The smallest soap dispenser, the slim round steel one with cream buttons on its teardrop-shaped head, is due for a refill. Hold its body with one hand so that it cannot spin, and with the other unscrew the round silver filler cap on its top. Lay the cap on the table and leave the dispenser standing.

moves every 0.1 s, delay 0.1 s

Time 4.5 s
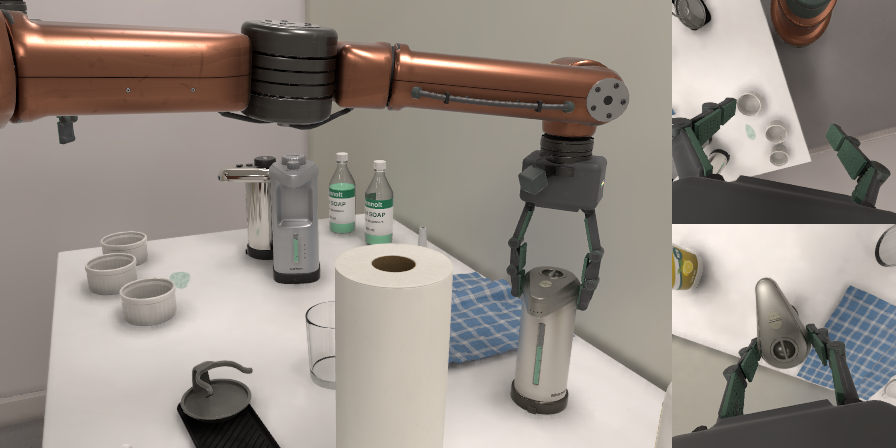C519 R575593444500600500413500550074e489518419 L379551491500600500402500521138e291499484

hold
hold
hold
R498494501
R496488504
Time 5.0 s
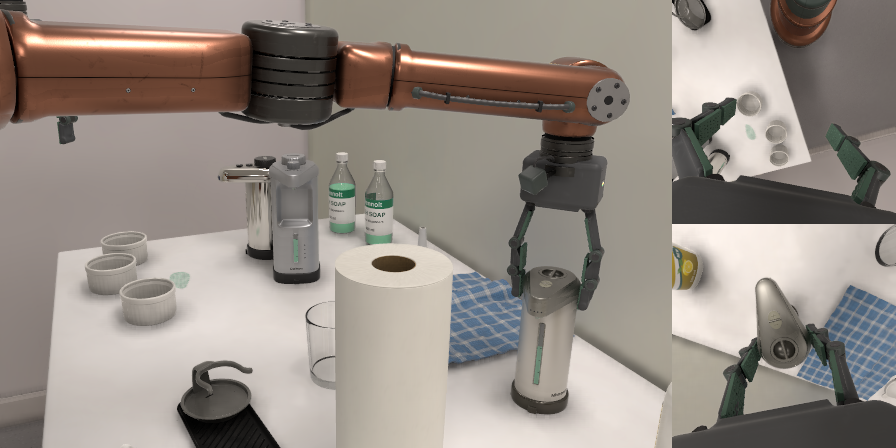C519 R575593444500600500413500550074e489518419 L379551491500600500402500521138e291499484

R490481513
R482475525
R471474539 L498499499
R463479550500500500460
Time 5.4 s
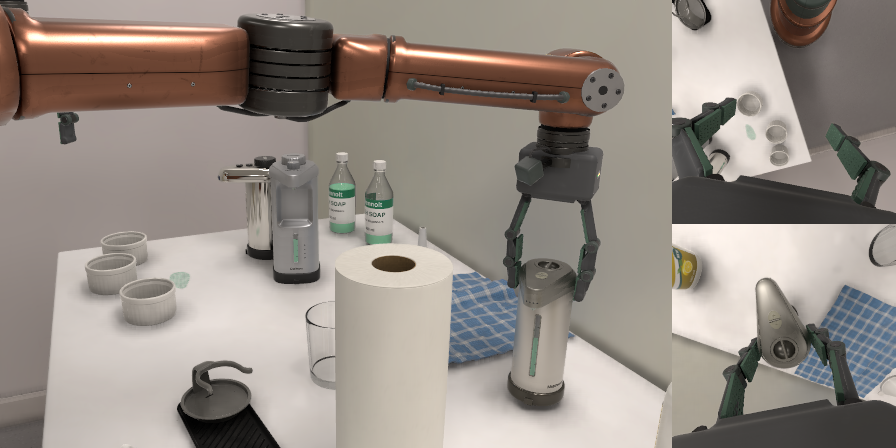C519 R573589447500600500413500550075e487516422 L380551491500600500402500521138e291499484

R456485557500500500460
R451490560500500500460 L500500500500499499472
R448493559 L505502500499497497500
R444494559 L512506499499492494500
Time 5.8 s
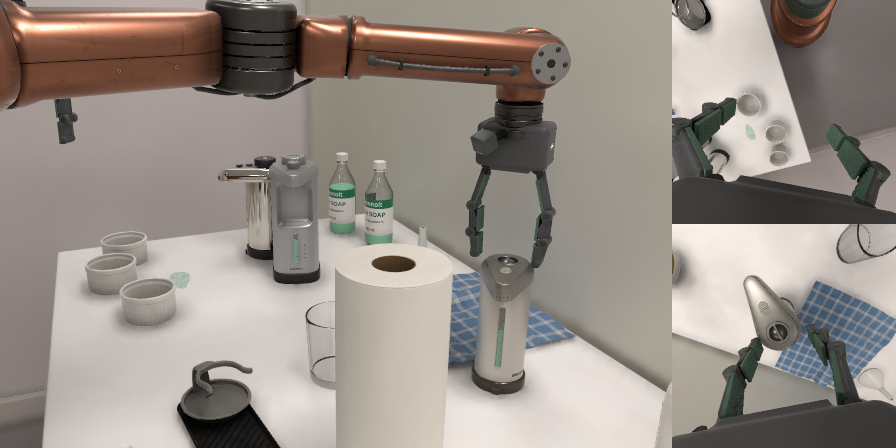C519 R561584462500600500413500550075e476512434 L379551491500600500402500521138e291499484

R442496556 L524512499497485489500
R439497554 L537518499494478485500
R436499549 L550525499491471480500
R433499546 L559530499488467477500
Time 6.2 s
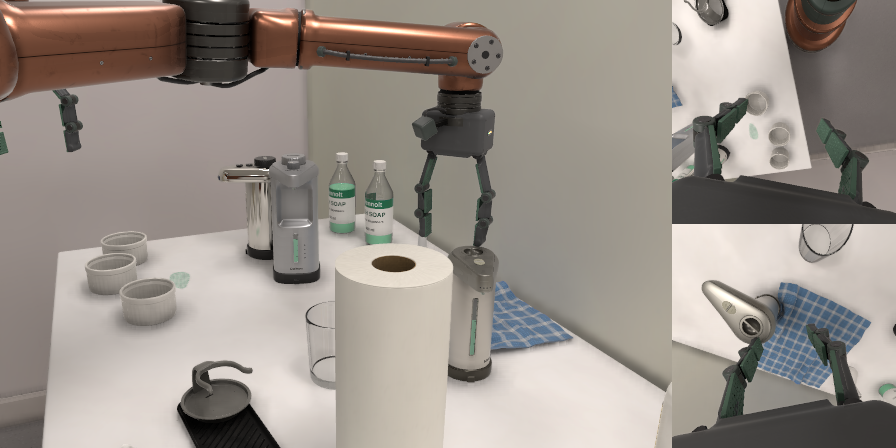C519 R544583479500600500413500550075e461510446 L385553491508600498401509509110e291503484

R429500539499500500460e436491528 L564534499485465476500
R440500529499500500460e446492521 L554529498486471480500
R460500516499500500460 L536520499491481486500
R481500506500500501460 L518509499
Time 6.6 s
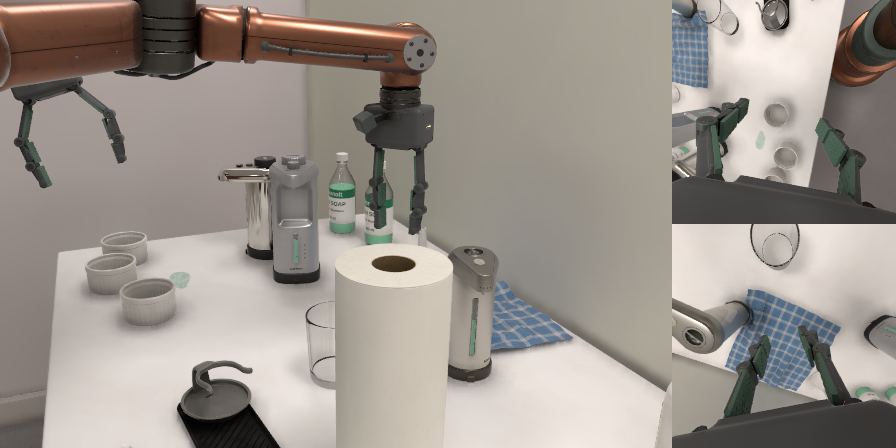C519 R524583492501600500413500550044e442508454 L403563491532594492408529473110e294516485

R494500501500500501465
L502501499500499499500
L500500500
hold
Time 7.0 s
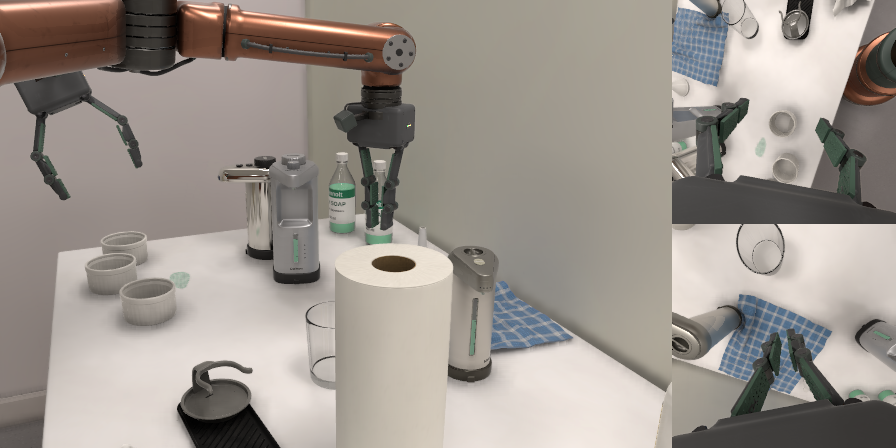C519 R519583494500600500413500550008e438507456 L407565491539592492413534465110e294519485

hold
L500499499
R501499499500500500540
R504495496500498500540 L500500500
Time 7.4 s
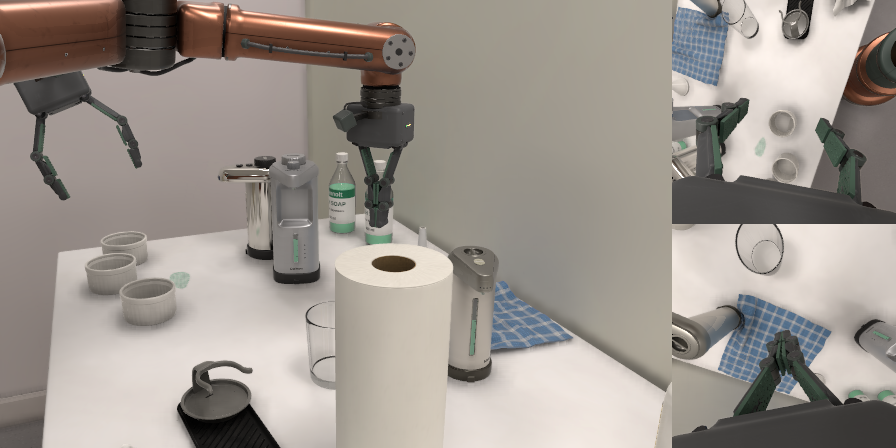C519 R519583494500600500413500550000e438507456 L407565491539592491413533465110e294519485

R508489492500495500540
R519482482500490500540
R530479473500486500540
R539479465500483500540
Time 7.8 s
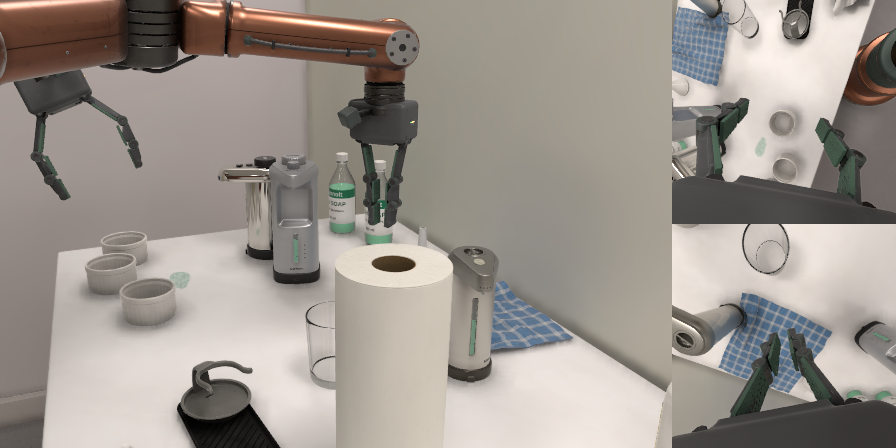C519 R521580492500600500411500546020e439506455 L407565491539592491413533465110e294519485

R544483461500481500540
R547487458500481500540
R548492456500480500540
R548497457500481500540
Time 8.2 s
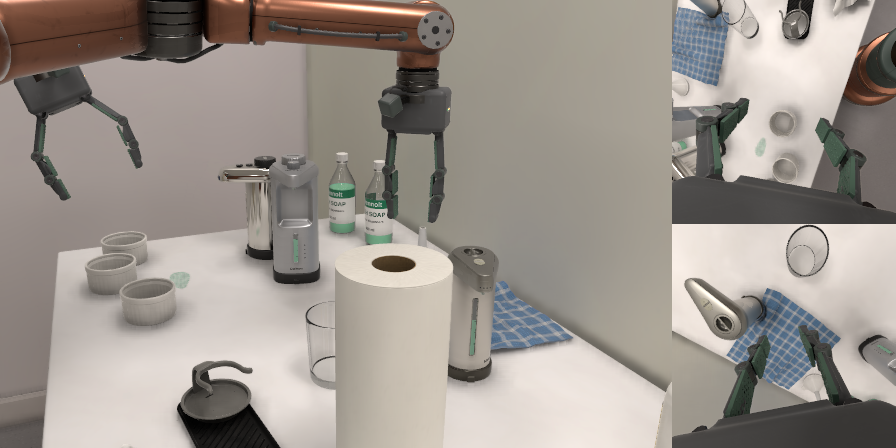C519 R533575482500600500404500529056e449503451 L407565491539592491413533465110e294520485

R545501459500482500540
R538504465500485500536
R529505474500488500500
R518504483
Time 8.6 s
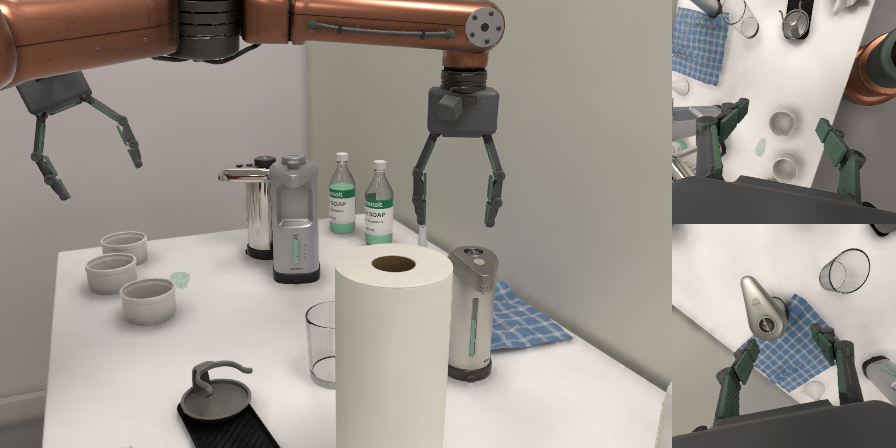C519 R547575470500600500401500510092e461503445 L407565491539592492413533465110e294520485

hold
hold
hold
hold
